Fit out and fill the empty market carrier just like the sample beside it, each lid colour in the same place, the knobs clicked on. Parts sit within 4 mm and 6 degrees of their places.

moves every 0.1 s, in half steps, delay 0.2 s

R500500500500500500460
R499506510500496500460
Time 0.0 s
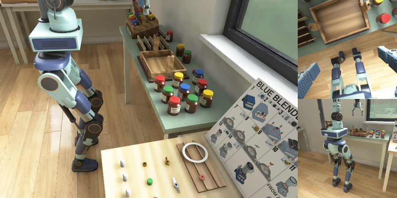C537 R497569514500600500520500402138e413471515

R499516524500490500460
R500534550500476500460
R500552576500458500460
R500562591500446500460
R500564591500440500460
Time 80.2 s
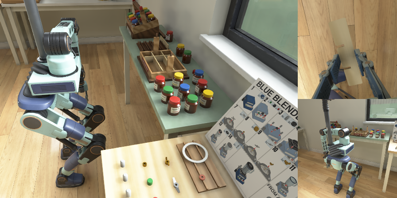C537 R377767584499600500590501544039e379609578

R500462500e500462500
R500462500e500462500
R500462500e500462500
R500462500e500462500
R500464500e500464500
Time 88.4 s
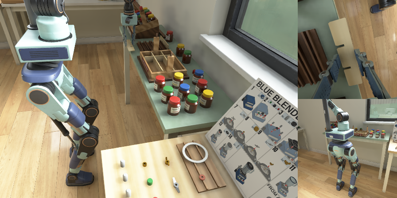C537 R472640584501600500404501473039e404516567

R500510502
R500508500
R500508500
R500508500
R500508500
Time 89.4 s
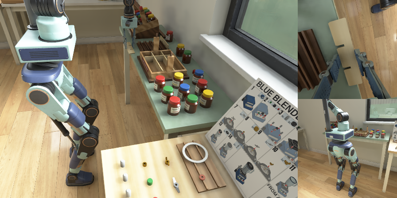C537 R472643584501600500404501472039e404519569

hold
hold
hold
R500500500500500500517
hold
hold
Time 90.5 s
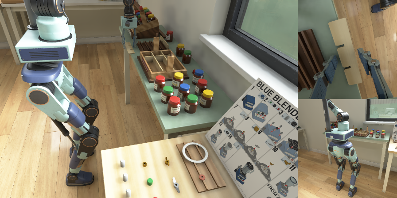C537 R472643584501600500404501473056e405519569

Re523482486
R500498500e524480483
R500488500e516478484
R502480500e509478485
R500472500
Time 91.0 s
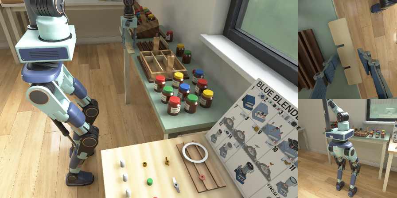C537 R472642584501600500404501473056e409513565

R500466500
R500464500
R498470498
R486486497503500486500
R474502497507500471500
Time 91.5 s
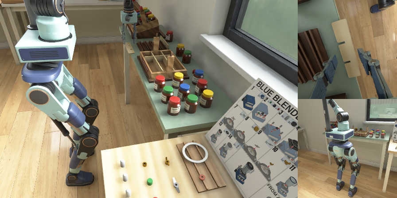C537 R472634584502600501404502473056e408508562

R466508497510500465500
R467510495510500463500
R467510495508500463500
R467508495508500463500
R467508495510500463500
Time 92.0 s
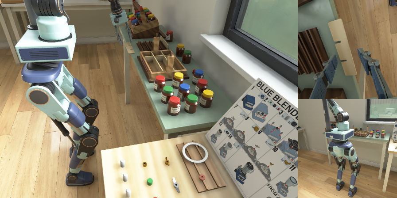C537 R463636583534593510410536474056e392500557

R471508493508502465500
R471506493508502463500
R470508497510500463500
R482510500510498463500
R496514500510500463500
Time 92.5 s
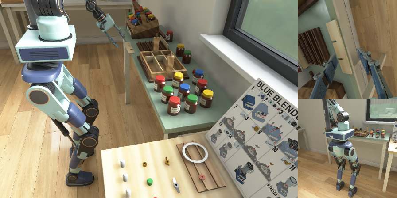C537 R456638582561578517425563479056e390499556

R502518500510500463500
R502518500510500463500
R502518500510500463500
R500516502510500463500
R502518500510500463500
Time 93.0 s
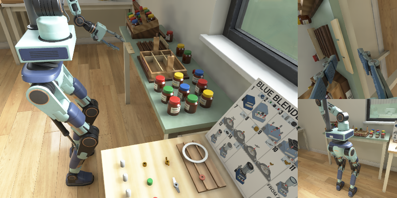C537 R455642582583551524451586486056e376521568

R502518500510500463500
R502518500510500463500
R500518500510500463500
R500516500510500463500e466616499
R500514500508500465500
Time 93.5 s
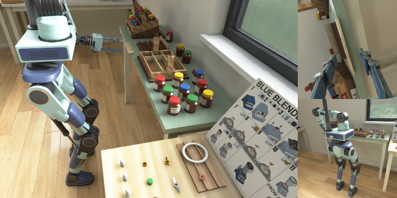C537 R456646582595517527484599496056e364551574

R500510500506500477500
hold
hold
R500500500
R500500500500500502468
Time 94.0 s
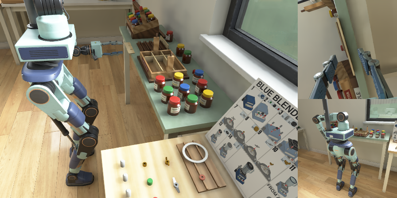C537 R456648582596499527501600500056e361566573

R508500501
R515500505498500500500
R519500506
R519500504
R521500504500498500500
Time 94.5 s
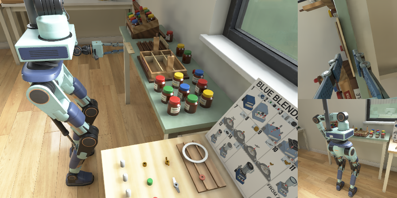C537 R458648583596500527500600500024e362566573

R523500506
R525500508
R523500506
R515500505
hold
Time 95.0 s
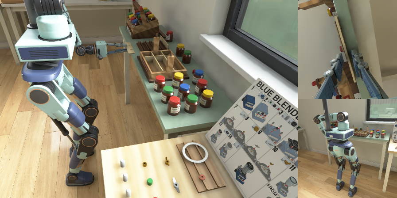C537 R464648584596500528500600500024e365567574

R500500500
hold
R500500500500500500476
hold
hold
hold
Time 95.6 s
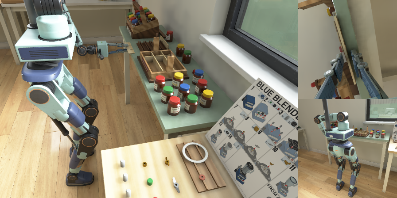C537 R465648584596500528500600500008e366567575

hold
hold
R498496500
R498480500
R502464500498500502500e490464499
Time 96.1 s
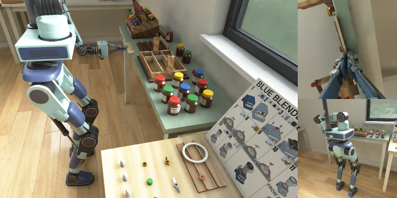C537 R465648584596500528500600499004e366567575

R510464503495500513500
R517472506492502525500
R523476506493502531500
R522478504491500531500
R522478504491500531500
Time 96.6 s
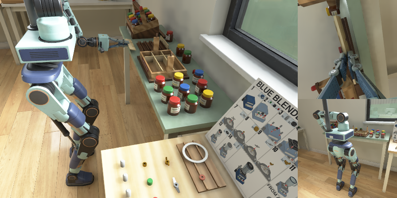C537 R468640586595516527485599495006e368547575

R523476506491500533500
R521476506491500533500e550396475
R521476506491500531500e549404469
R521478506491500533500e554406462
R522478504491502533500
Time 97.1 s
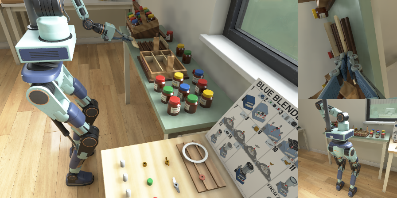C537 R474633587584548524454588486004e381520569

R521478506491500533500
R521480508492500535500
R521482506490500535500
R519482504490500535500
R517482506492500535500
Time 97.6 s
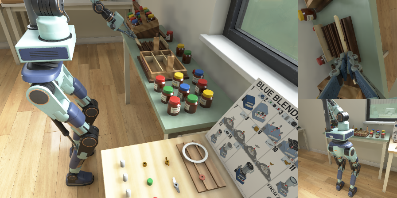C537 R480628588565574518429567479004e394501558

R517482508492500537500
R517482506492500535500
R517480506492500535500
R519482504491500533500
R519482504490500535500
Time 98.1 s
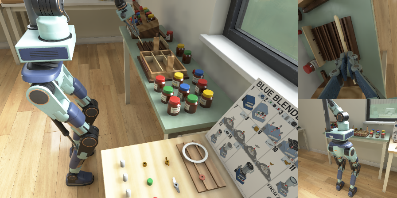C537 R485623590537592511411539475004e393503559

R519482504490500535500
R519480504492500535500
R519480504492500535500
R516482502491500533500
R509490485494494521500
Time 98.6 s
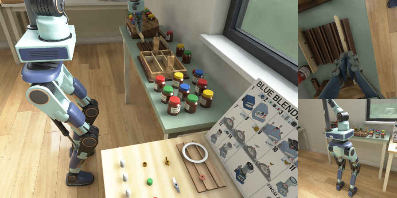C537 R490618591509600502404509473004e410509562

R502496462499486508500
R497498430502472500500
R498500402502456500500
R503500389500446500500
R509500391500440500500
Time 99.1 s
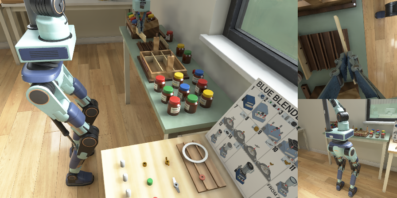C537 R491617574500600501414500449004e417503556

R516500400498438500500
R524500403498438500500
R533498410498438500500e540484458
R542498415500438500500e542490460
R550500419500438498500
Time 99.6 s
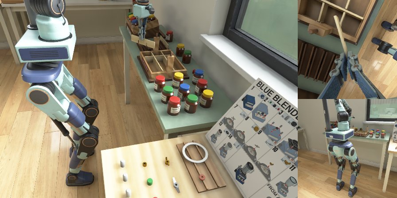C537 R496617550500600500451500413004e427494541

R560500419500438498500
R570500420500438500500
R579500424500440500500
R577506430500448498500
R565514443500460498500
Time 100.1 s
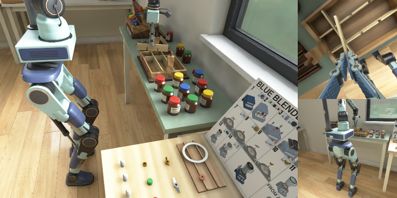C537 R516617527499600500511500401004e442495529

R539520468500476498500
R521522486500486498500
R506514497
hold
hold
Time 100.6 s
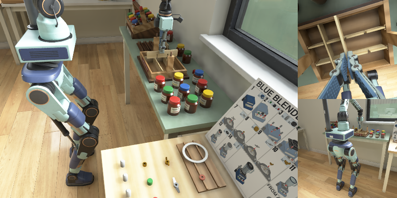C537 R523621521500600500527500404004e452500524

R500500500
R500502498
R500514498500498498500
R500526498
R500528498
R500522500
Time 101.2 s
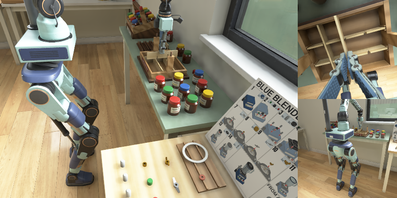C537 R523623520501600500528500404004e452501525

R500522500
R500526500
R500530500
R500532500e509518513
R500528500e509518511
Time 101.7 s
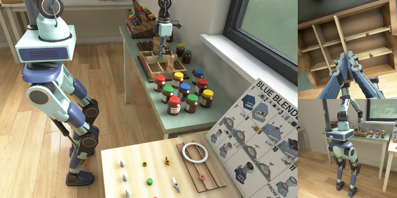C537 R523630520501600500528500404004e455504525

R500524500e507512505
R500514500e504506502
Re502500500
hold
R498506500500500498500
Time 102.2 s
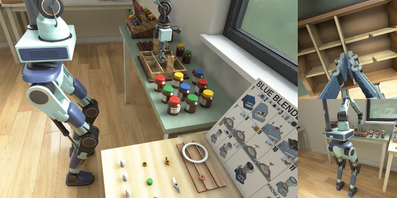C537 R523635520500600500528500404004e457507527

hold
R500500500500500500500
hold
hold
hold
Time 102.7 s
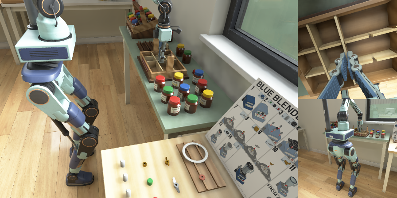C537 R523635520500600500528500404004e457507527

R500500500500500500519
hold
hold
hold
hold
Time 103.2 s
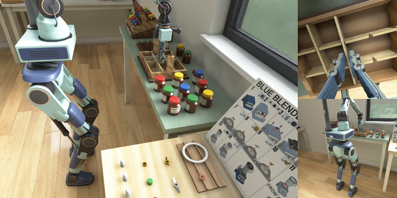C537 R523635520500600500528500404024e457507527

R500490500500500498500
R500474500
R505446506500492498500
R512422515500480498500
R524422542502466498500
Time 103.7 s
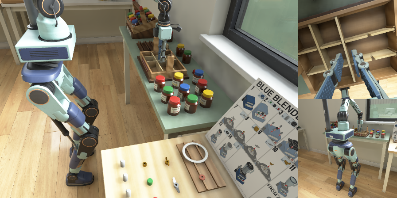C537 R523629521501600500530499405025e455504526

R539434570502454496500
R539460590502446496500
R531478603504440496500
R517494603506440495500e506520519
R508498600506442495500
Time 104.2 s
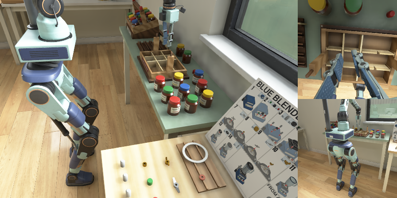C537 R531615540504600503568499426025e452502527

R502500600506442497500
R502500600508440497500
R500502600508440497500
R498500603508442497500
R499506611508442499500
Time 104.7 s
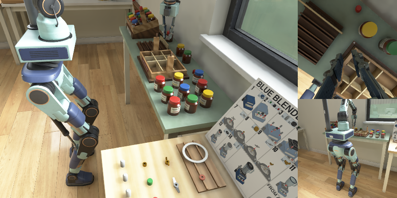C537 R532615570502599511598500479025e455509531

R501516610508444499500
R502534594506452499500
R501550566506464499500
R502548536504476500500
R501536514504486500500
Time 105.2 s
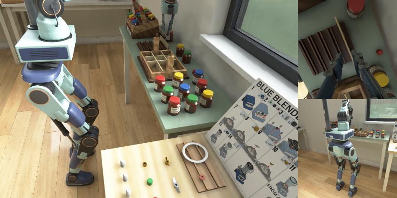C537 R532623594496599515597500523025e463527538

R500518504
R500506500
hold
hold
R498516500
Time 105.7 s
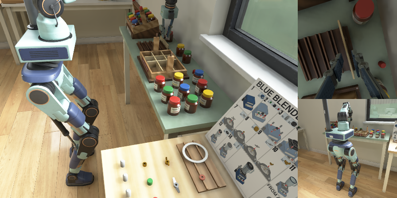C537 R532626595496599516596500527025e464531538

R496532502
R496546502
R500548500
R502540498
R502528500
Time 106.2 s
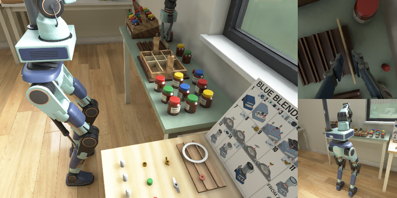C537 R531635595495599516596500527025e465535539

R500514500
hold
hold
hold
hold
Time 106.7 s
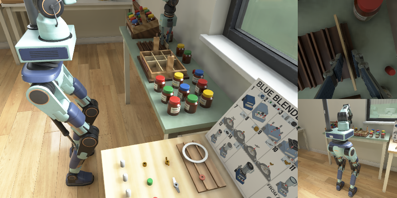C537 R532639595496599516596500527025e466537539

R500500500500500500475
hold
hold
hold
hold
hold
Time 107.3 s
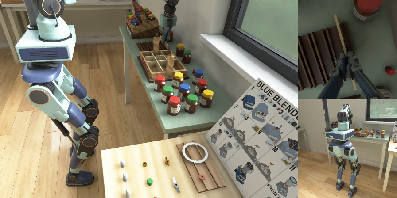C537 R532639595496599516596500527004e466537539

R500492500
R500478500
R500462500e490480505
R500452500
R505442489500508500500
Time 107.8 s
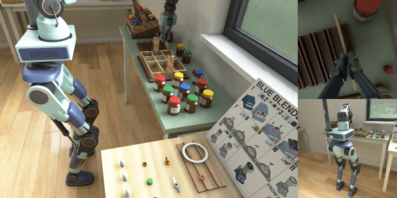C537 R532633595496599517596500527004e465534539

R513434467498520500500
R520442436500532502500
R521460407500544502500
R514480386500552500500
R504492383500556500500
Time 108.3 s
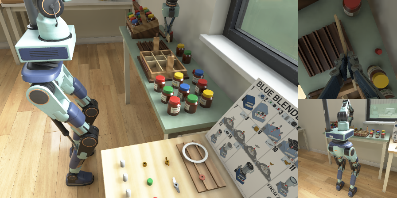C537 R536619579500598517600500499004e462520533

R494498382498560500500
R486500385498562502500
R482500387498562502500e470452481
R481500389498560500500e470458485
R479500392498558500500e474464483
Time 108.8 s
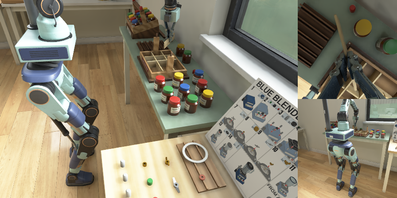C537 R533619548510598515584500445004e455503524

R478500386498560500500e478468480
R480500383500558502500e482474478
R480500381500554502500
R480506387498548502500
R484516405498538500500
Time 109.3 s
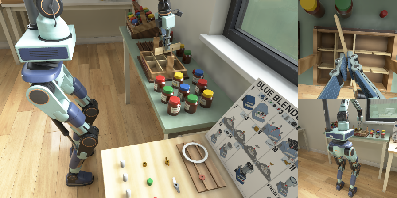C537 R528619520515598509548500412004e449494517

R490526439498524500500
R495528466498516500500
R499520490
R500510500
R500502500500500500500
